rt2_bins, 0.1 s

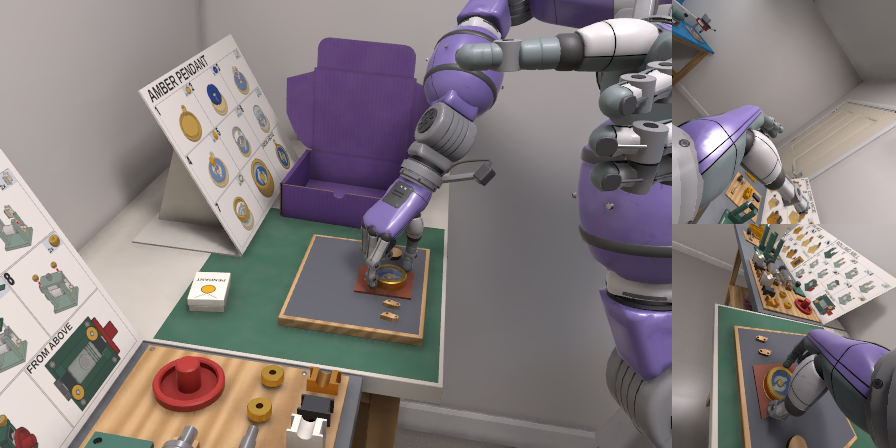R 442 -120 37, 0 -1 -100, 75 66 0, 38, tips 15 10 125, 15 83 125, 6 44 74, -10 40 66. L 434 349 458, 93 36 -2, 36 -93 -3, 96, tips 15 12 123, 21 -106 124, 4 -106 125, -13 -107 122. Base. Camera 536 660 540, -1 -88 -48, -100 -2 5

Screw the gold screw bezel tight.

0 128 128 128 128 128 144 154 128 128 128 128 128 128 128 128 128 128 128 128 128 128 128 128 128 128 0 128 128 128 128 128 128 128 128 128 128 128 128 128 128 128
